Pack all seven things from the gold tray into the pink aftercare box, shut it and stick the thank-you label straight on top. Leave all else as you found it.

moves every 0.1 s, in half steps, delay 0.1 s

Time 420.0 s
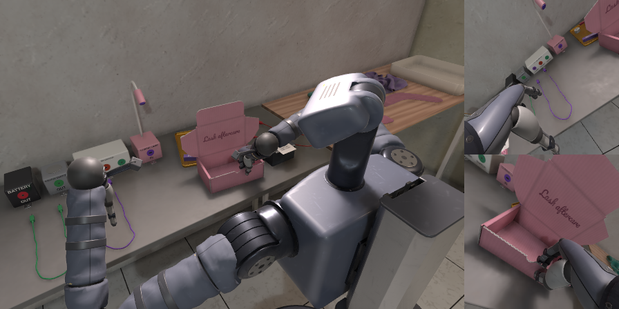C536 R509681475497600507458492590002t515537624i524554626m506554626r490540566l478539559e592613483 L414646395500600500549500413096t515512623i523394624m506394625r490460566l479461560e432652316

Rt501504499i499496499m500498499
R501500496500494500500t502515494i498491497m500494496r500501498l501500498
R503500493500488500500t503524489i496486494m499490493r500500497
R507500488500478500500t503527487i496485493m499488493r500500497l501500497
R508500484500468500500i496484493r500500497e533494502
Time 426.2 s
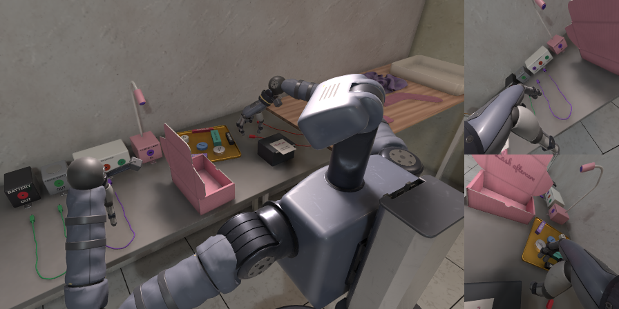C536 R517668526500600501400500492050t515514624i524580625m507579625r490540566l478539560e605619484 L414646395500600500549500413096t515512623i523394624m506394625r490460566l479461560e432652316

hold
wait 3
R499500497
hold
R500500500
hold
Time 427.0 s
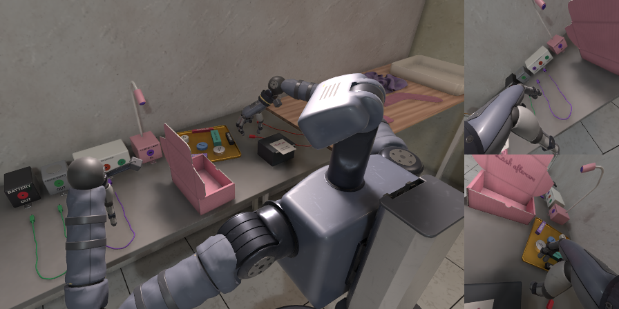C536 R516668525500600501400500491050t515514624i524580625m507579625r490540566l478539560e605619484 L414646395500600500549500413096t515512623i523394624m506394625r490460566l479461560e432652316

hold
B504500501
B515500506
B530500513
B544501519
B553501522
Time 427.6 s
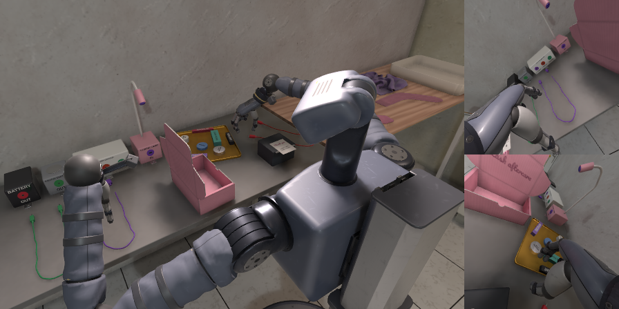C536 R506667533499600501401499488050t515514624i524580625m507579625r490540566l478539560e595619496 L407645399500600500552500414096t515512623i523394624m506394625r490460566l479461560e428652321

R495504502 B557501523
L499500497 B554501522
L501498496 B547501520
R503496497 L503498497 B535501515
B519500508
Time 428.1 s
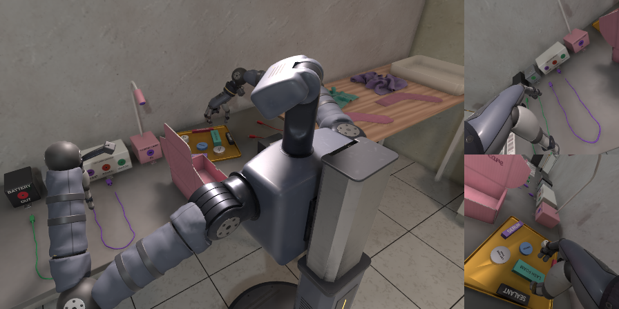C536 R478668552500600500402500480050t515514624i524580625m507579625r490540566l478539560e570619520 L390646411500600500558499419096t515512623i523394624m506394625r490460566l479461560e418652334

hold
hold
hold
R499502502
hold
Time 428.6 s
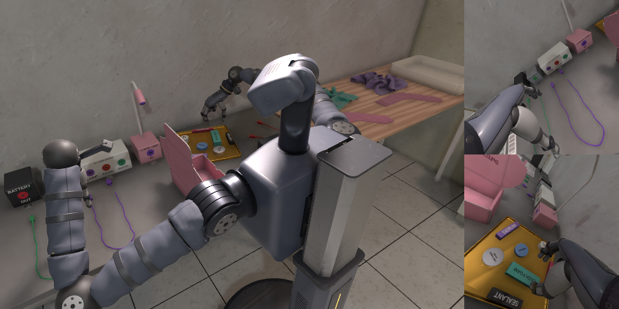C536 R477668552499600501402500480050t515514624i524580625m507579625r490540566l478539560e569619521 L390645411500600500558500419096t515512623i523394624m506394625r490460566l479461560e417652334

hold
hold
R501508498
R498522499
R498540499
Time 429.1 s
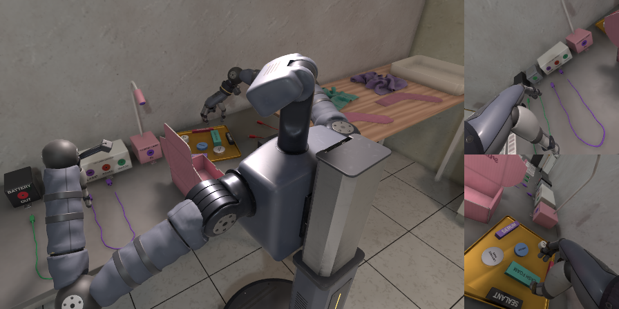C536 R477670552500600501402500480050t515514624i524580625m507579625r490540566l478539560e569621521 L390646411500600500558500419096t515512623i523394624m506394625r490460566l479461560e417652334

R500548500
R500542500
R500528500
R501514498
hold
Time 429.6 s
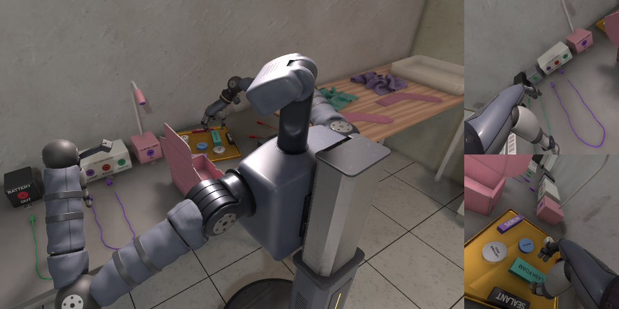C536 R477679552500600500402500480050t515514624i524580625m507579625r490540566l478539560e569625522 L390646411500600500558500419096t515512623i523394624m506394625r490460566l479461560e417652334

hold
hold
R500510500498500499500
R500522500
R500536500
R500546500e494514500
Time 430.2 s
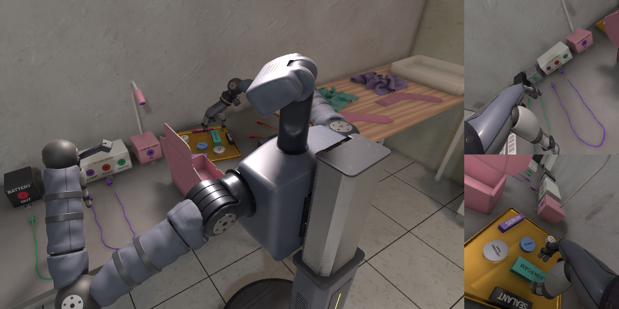C536 R477682552500600500402500480050t515514624i524580625m507579625r490540566l478539560e569628522 L390646411500600500558500419096t515512623i523394624m506394625r490460566l479461560e417652334

R500540500e494512500
R500528500
R502516501
hold
hold
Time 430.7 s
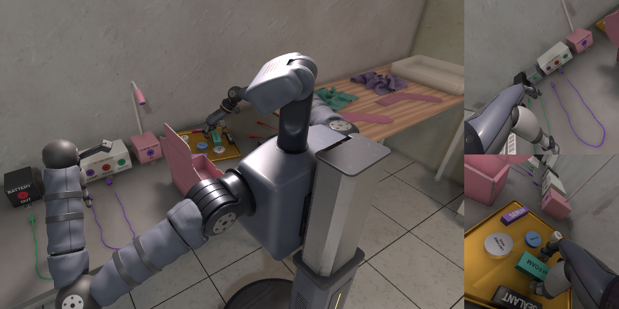C536 R477690552500600500402500480050t515514624i524580625m507579625r490540566l478539560e568630521 L390646411500600500558500419096t515512623i523394624m506394625r490460566l479461560e417652334

hold
R500500500t500504500i500496500m500496500
R500502500t500505500i500495500m500495500
Rt500505500i500495500m500495500
Rt500504500i500495500m500495500
Rt500504500i500495500m500495500
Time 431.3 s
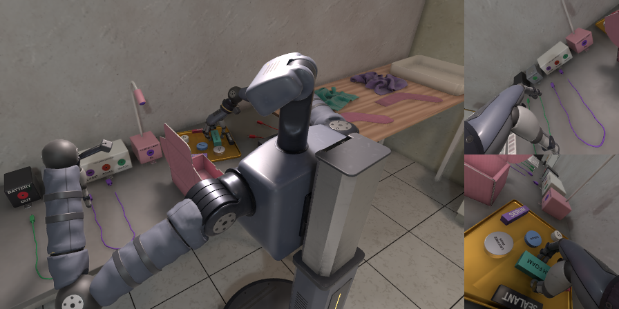C536 R477690552500600500402500480040t515519624i524574625m507574625r490540566l478539560e568630521 L390646411500600500558500419096t515512623i523394624m506394625r490460566l479461560e417652334

Rt500504500i500495500m500495500
Rt500504500i500495500m500495500
Rt499500500i500495500m500498500
R500498500t500503500i499500500
R500488500t501508498i499499499m500498499r500500498l501501498
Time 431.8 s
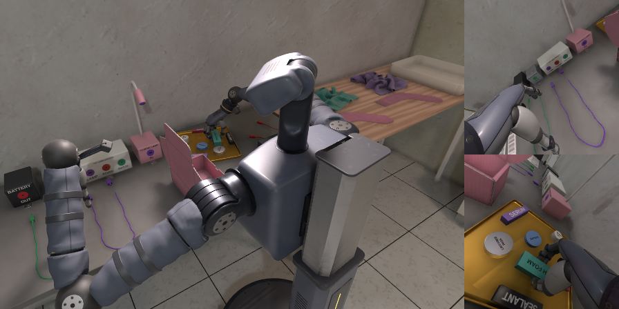C536 R477690552500600500402500480032t515521625i524568626m507569626r490540566l478539560e568630521 L390646411500600500558500419096t515512623i523394624m506394625r490460566l479461560e417652334

R500476496t501513497i499497499m500496498r500500497
R495458479500502500500i500495499m499495498r500500497l501500497
R492446460500506500500i500493499m499493498r500500497l501500497
R486446437499510502500r500500497
R482454418499512502500r500500497l500500498e529454498
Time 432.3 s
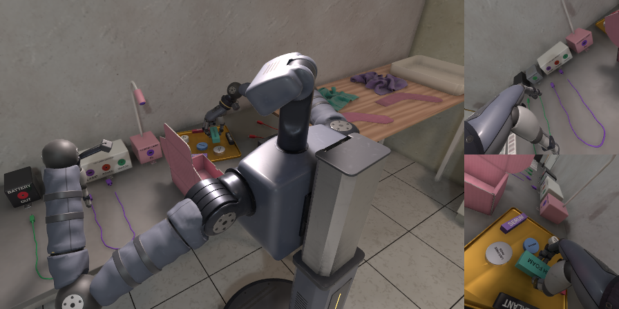C536 R476681546500600500401500483030t515524624i524569625m506569625r490540562l479539556e572624522 L390646411500600500558500419096t515512623i523394624m506394625r490460566l479461560e417652334

R481458411499514502500t501511498i499495499r500500497l500500498e519446496
R482460409499514504500
R480464408499516504500m500495498r500501497l500501498
R479470406499518504500
R477474403500520504500
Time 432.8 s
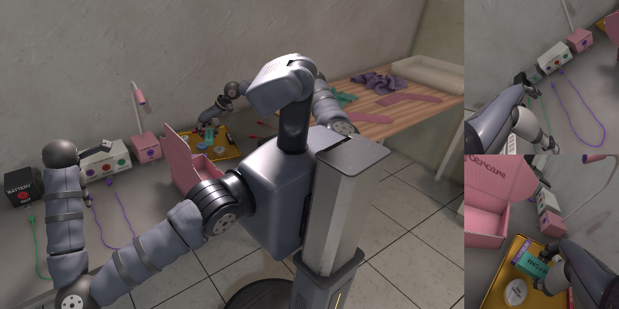C536 R470671522497600500400497497030t515523624i524568625m506568625r490540558l479540553e574610520 L390646411500600500558500419096t515512623i523394624m506394625r490460566l479461560e417652334

R480482402500522504500r499501499l500501499
R478490401499524504500e463448484
R478498401499528504500e453460484
R478504401500530506500r500502499l500501499e444478485
R479508404500530506500
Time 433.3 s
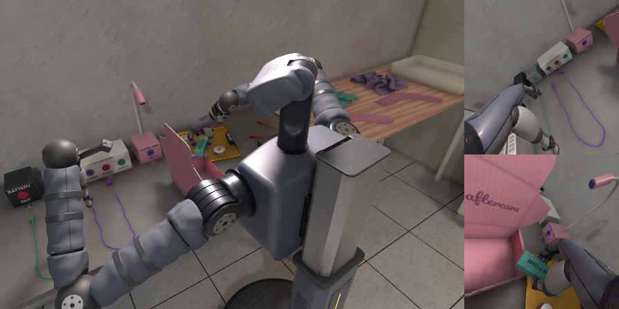C536 R465668495493600502402493518030t515523624i524568625m506568625r490541557l478541552e564599516 L390646411500600500558500419096t515512623i523394624m506394625r490460566l479461560e417652334

R481510411500528506500
R483510423500524504500
R488508444500518504500
R492504465501512503500
R498502484
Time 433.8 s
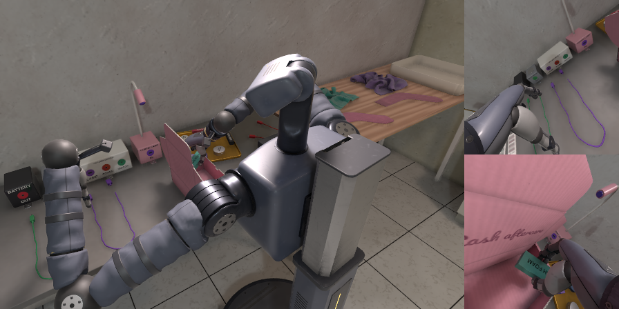C536 R460670476489599504408488538030t515523624i524568625m506568625r490543556l478542551e548600512 L390646411500600500558500419096t515512623i523394624m506394625r490460566l479461560e417652334

hold
hold
hold
hold
R499510502500498500500
R499526502500496500500
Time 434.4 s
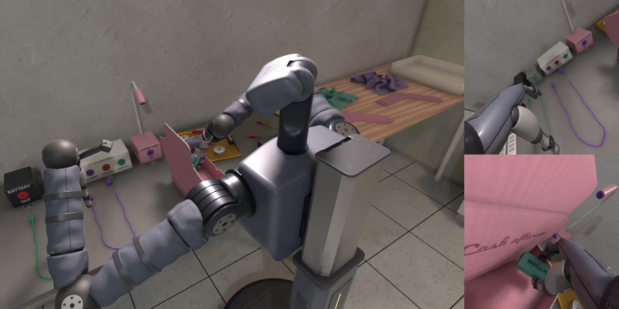C536 R460670474489599505409488539030t515523624i524568625m506568625r490543556l478542551e547601512 L390646411500600500558500419096t515512623i523394624m506394625r490460566l479461560e417652334

R499546502e490526505
R499562502499498502500e487536506
R500566500
R501562498
R500546500500500500500
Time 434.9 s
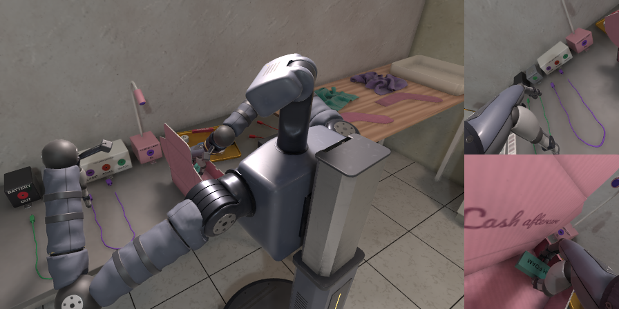C536 R460685475489599504408488537030t515523624i524568625m506568625r490543556l478542551e544611514 L390646411500600500558500419096t515512623i523394624m506394625r490460566l479461560e417652334

R500528500
R502512501
Rt500511498
hold
hold
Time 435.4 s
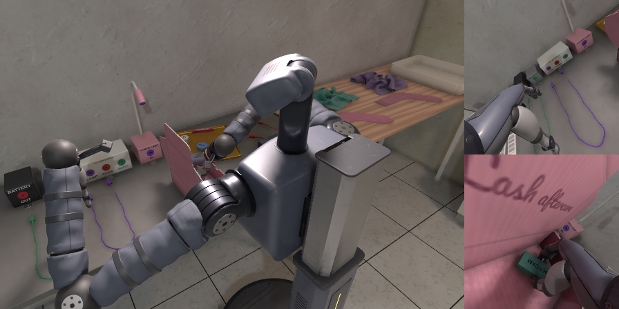C536 R460690475489599504408488537030t515523624i524568625m506568625r490543556l478542551e544614514 L390646411500600500558500419096t515512623i523394624m506394625r490460566l479461560e417652334

Rt500506499i500497499m500497499
R500496500t501500500i500500501m500499500
Rt500499500i500502500m500501500
R500494500t500498500i500503500m500503500
R500484500t500497500i500504500m500504500
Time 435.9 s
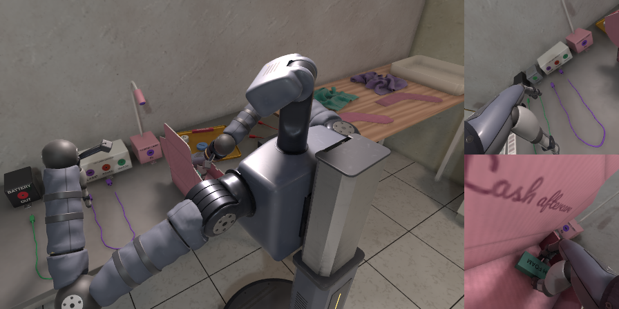C536 R460690475489599504408488537033t515521624i524570626m506569625r490543556l478542551e544614514 L390646411500600500558500419096t515512623i523394624m506394625r490460566l479461560e417652334

R500472500t500495500i500506500m500506500r500499502l500499501e503474497
R500454504500504500500t500497500r500497503l501498505e507458494
R500438511498508499500r500498506l500499503
R499436525496518500500r500499504l501498505
R497444540493528502500l501499504
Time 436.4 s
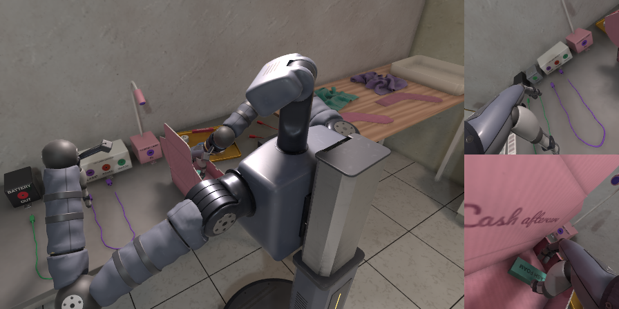C536 R460678476489599504410488541043t515517624i524576626m506576625r490540561l478541555e547604513 L390646411500600500558500419096t515512623i523394624m506394625r490460566l479461560e417652334

R495462547493534502500r500500502l501499504
R496476550493536502500r500500502l500500502
R496486550493536502500r500500502e501494498
R496492550493536502500r500500502l500500501e499494497
R495498547493534502500r500500502
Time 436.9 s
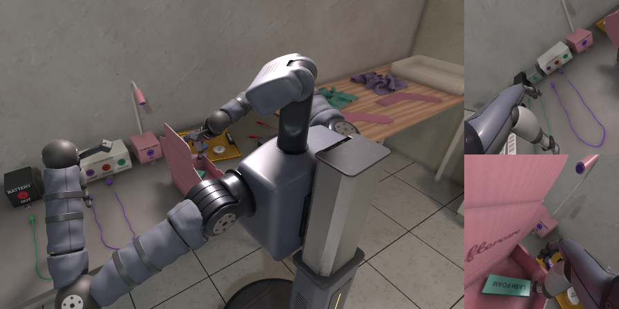C536 R458670489488599501428491568044t515517624i524576626m506576625r490540564l478539559e549602513 L390646411500600500558500419096t515512623i523394624m506394625r490460566l479461560e417652334

R495500545493534502500
R495504545493536502500
R496508543492536503500
R494512543494536504500
R495514541494536504500e482508495
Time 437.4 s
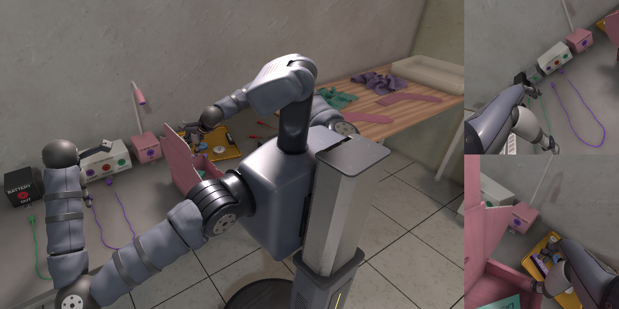C536 R457671501485599498454495589044t515517624i524576626m506576625r490540566l478539560e547605513 L390646411500600500558500419096t515512623i523394624m506394625r490460566l479461560e417652334

R496520539494536504500
R494522538496534505500
R494526538496534505500
R495526535494532504500
R497520525497526503500
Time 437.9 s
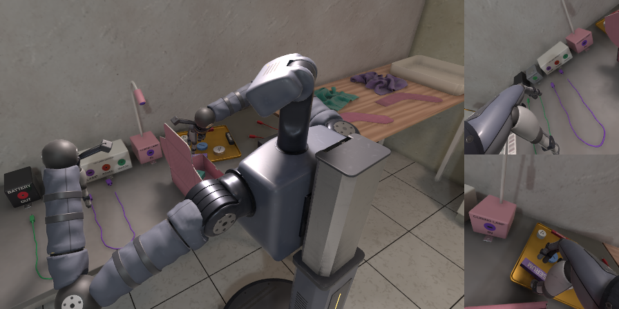C536 R455677512481598498485499599044t515517624i524576626m506576625r490540566l478539560e542610513 L390646411500600500558500419096t515512623i523394624m506394625r490460566l479461560e417652334

R498512516499516502500
R499506508499508502500
hold
hold
hold
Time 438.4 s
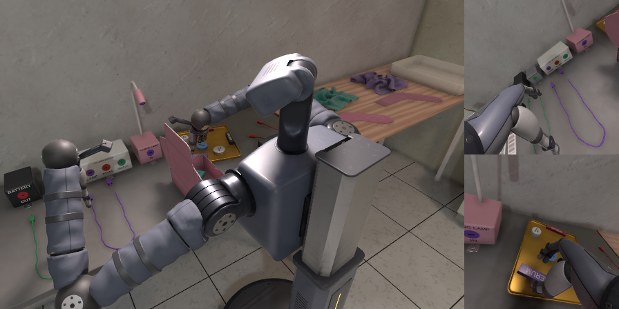C536 R455680515479598499496501600044t515517624i524576626m506576625r490540566l478539560e541612512 L390646411500600500558500419096t515512623i523394624m506394625r490460566l479461560e417652334

R500508500t500502500i500498500m500499500
R500520500501500498500t501507499i500496499m500497499r500500499l501500499
R502536501t500502500i500498500m500499500r500500501l501500500
R499544502t500505500i500497500m500497500r500500499l500500499e490520498
R499540502t500501500i500499500m500499500r500500501l500500501e492518499
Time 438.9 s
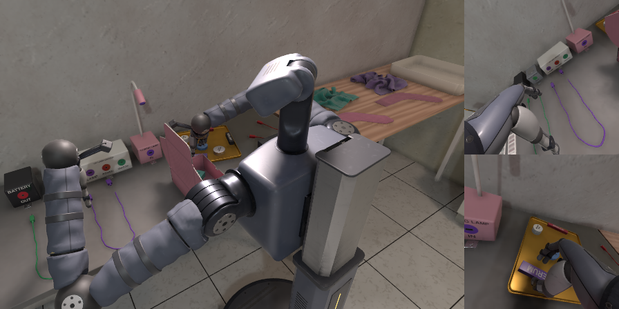C536 R454687515480598499496500600037t515522624i524573625m506574625r490540566l479539559e539615512 L390646411500600500558500419096t515512623i523394624m506394625r490460566l479461560e417652334

R502528501t500499500i500501500e494510498
R502514501i500501500e496504499
Re500502500
R500498500l500500499
R501500498500502500500
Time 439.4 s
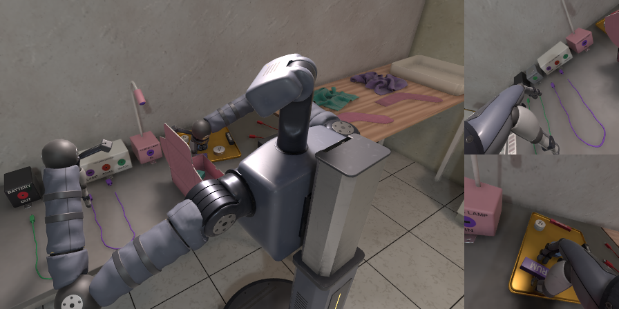C536 R455691515480598499496500600037t515521624i524573625m506573625r490540566l479539560e539617512 L390646411500600500558500419096t515512623i523394624m506394625r490460566l479461560e417652334

hold
R500500500
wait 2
R501500498t500505500i500495500m500496500
R500502496
R500502496i500495500m500496500
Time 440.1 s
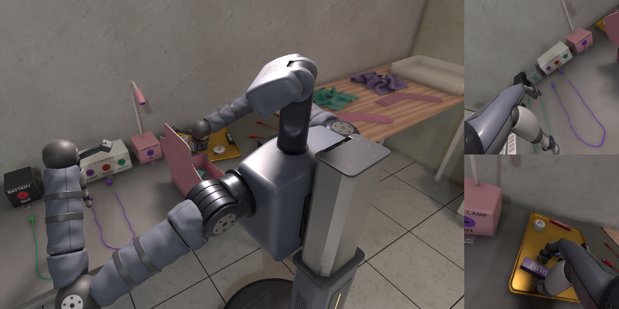C536 R455691515480598499497500600032t515523624i524571625m506571625r490540566l479539559e538617512 L390646411500600500558500419096t515512623i523394624m506394625r490460566l479461560e417652334

Rt500504500i500495500m500496500
Ri500495500m500496500
Rt500503500i500495500m500496500
Rt500504500i500495500m500496500
Ri500495500m500496500
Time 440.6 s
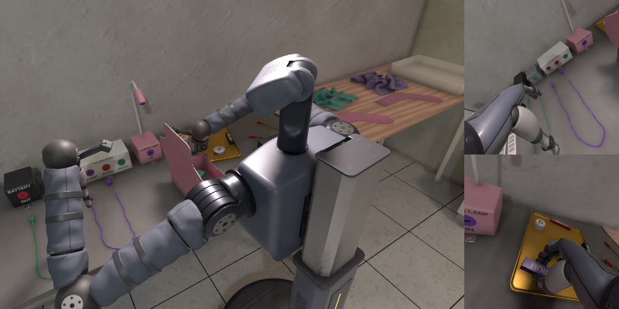C536 R454691514480598499497500600021t515528624i524563626m506565625r490540566l479539559e538617512 L390646411500600500558500419096t515512623i523394624m506394625r490460566l479461560e417652334

R500498500t500499500i500500499m500496500
R501488498t500504499i499498499m500499500r500500499
R501474496500498500500t501510498i499496499m500499499r500500497l500500498
R504450491500494500500t501514497i499494499m500497498l501500497
R510430480497488501500t501512497r500500497
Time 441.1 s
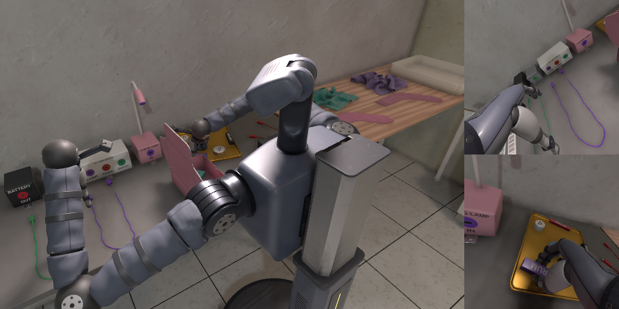C536 R455687514480598499496500600018t515529624i524562626m506564625r490540564l478539558e540614512 L390646411500600500558500419096t515512623i523394624m506394625r490460566l479461560e417652334

R514420465496478500500i499492498m500494498r500500497l501501497e534452507
R518420449496472499500t501511497r500500497e533446502
R522434433496468499500r500500497l500500498
R524456421494464498500r500500497l500500498
R525480413494464498500
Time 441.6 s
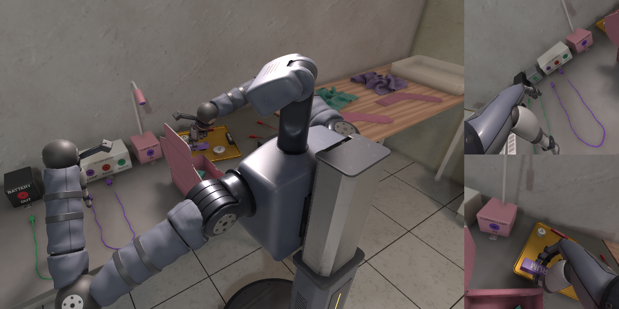C536 R459668500481598491473503596017t515530624i524561626m507563625r490540560l479540554e548603514 L390646411500600500558500419096t515512623i523394624m506394625r490460566l479461560e417652334

R525498407494464498500t501512497r500501498l500501498e508492501
R525508402495464496500e497494497
R525510402495464496500e490496494
R523512402494466498500r499501499l500501499e487500495
R524512404494466498500
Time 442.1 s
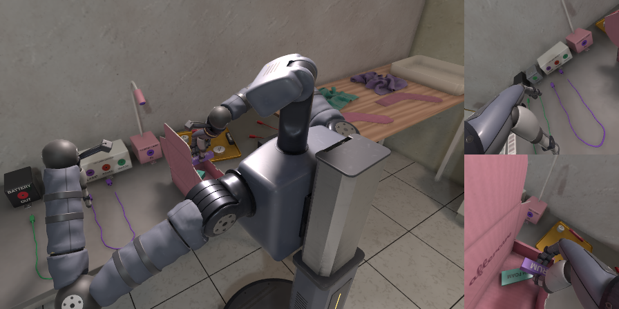C536 R466668475488598482443508582017t515530625i524561626m507563625r490541558l479541552e547602513 L390646411500600500558500419096t515512623i523394624m506394625r490460566l479461560e417652334

R525512409495468496500
R520508420495470496500r500501499
R514506443496478499500
R509504465498488499500
R504502484498494499500
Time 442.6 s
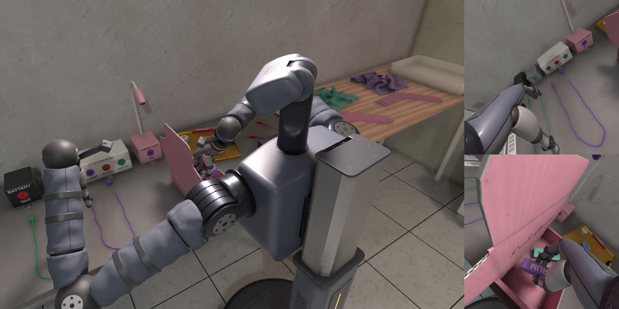C536 R472671454496597477424512564017t515530625i524561626m507563625r490542556l478542551e542604511 L390646411500600500558500419096t515512623i523394624m506394625r490460566l479461560e417652334

R502500494
hold
hold
R499510502500504500500e493498495
R499526502500506500500
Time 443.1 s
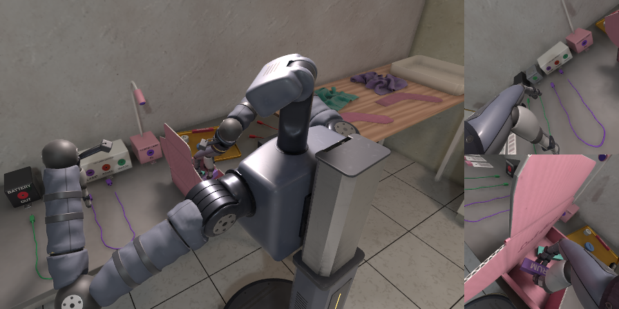C536 R472671453496597476424513564017t515530625i524561626m507563625r490542556l478542551e542604511 L390646411500600500558500419096t515512623i523394624m506394625r490460566l479461560e417652334

R497546501
R500562500500504500500
R500568500
R500562500e485536501
R500546500
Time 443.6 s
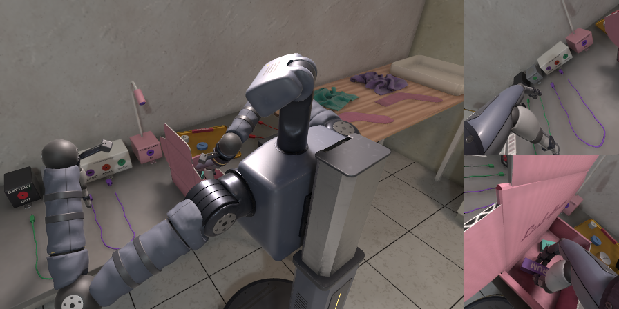C536 R472687453496597476426513566017t515530625i524561626m507563625r490542556l478542551e538613511 L390646411500600500558500419096t515512623i523394624m506394625r490460566l479461560e417652334

R502528501
R502514501
hold
Rt502512497r500501499
hold
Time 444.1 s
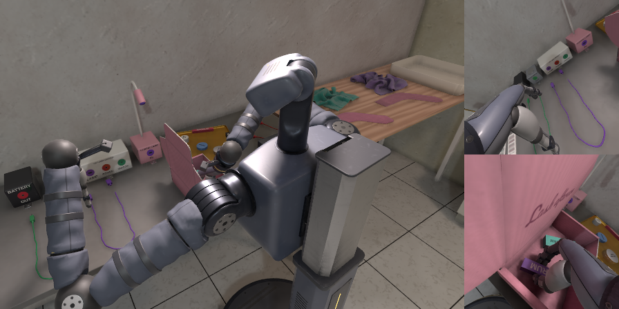C536 R472691453495597476426513566017t515530625i524561626m507563625r490543556l478542551e537616511 L390646411500600500558500419096t515512623i523394624m506394625r490460566l479461560e417652334

Rt502509498i499495499m499496499
R500498500t500503499i500498499m500499499r500499500
R500496500t500499500i500501500m500501500
R500496500t500498500i500502500m500502500
R500494500t500497500i500503500m500503500
R499484502502498501500t500496500i500504500m500504500
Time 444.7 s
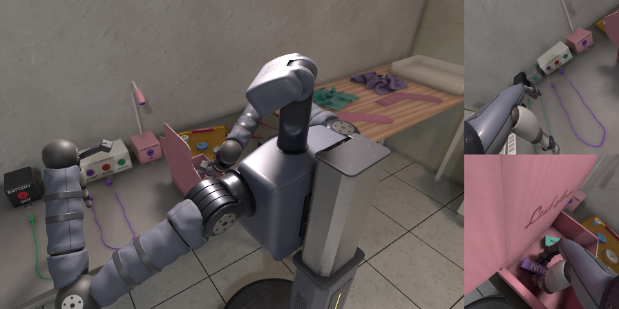C536 R472690453495597476426513566022t515527625i524563626m506565625r490542556l478542551e537615511 L390646411500600500558500419096t515512623i523394624m506394625r490460566l479461560e417652334

R502474507t500496500i500507500m500505500r500498503l500499504
R502460529503498499500r500499506l500499503
R502448555504498500500t500499500r500499504l501498506
R505442575507496498500r500500502e564452516
R505444586507494498500r500500502l500500503e571454515
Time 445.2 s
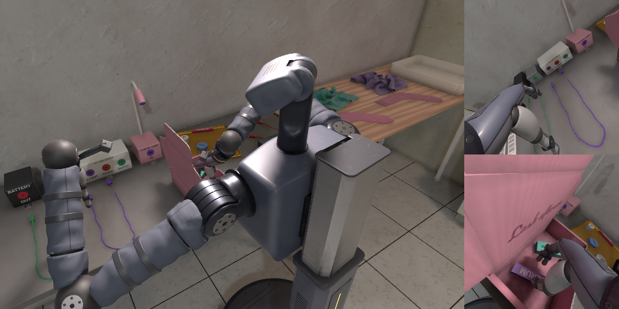C536 R472680461496598479425511565032t515523625i524571626m506570625r490540561l479540556e547607514 L390646411500600500558500419096t515512623i523394624m506394625r490460566l479461560e417652334

R507450593509494499500l500500502
R510460596509496499500r500500502
R512474601509496499500r500500502
R513490604509494499500r500500502
R516508603510494497500r500500502
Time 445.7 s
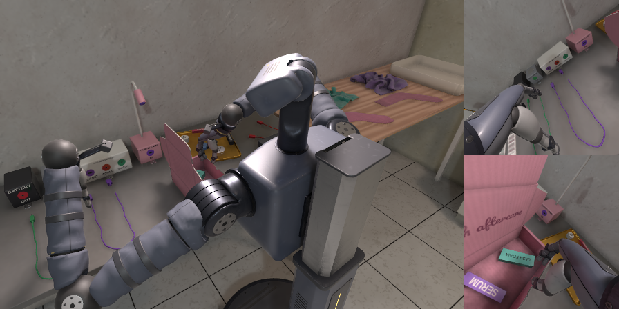C536 R475670487498599487422506562032t515523625i524571626m506570625r490540564l478539559e566603518 L390646411500600500558500419096t515512623i523394624m506394625r490460566l479461560e417652334

R519520600510494497500r500500502l500500501e550514509
R519528600511496500500e545516507
R520532598511496500500e538522506
R520532592511494500500e536520506
R518528580509496499500e528518505
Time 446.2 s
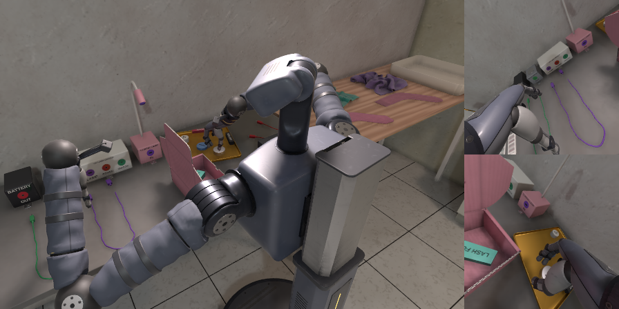C536 R479676514500600496419502558032t515523625i524571626m506570625r490540566l478539560e578608520 L390646411500600500558500419096t515512623i523394624m506394625r490460566l479461560e417652334

R514520559507498498500
R508512535504498500500
R502504516
R502500505
hold
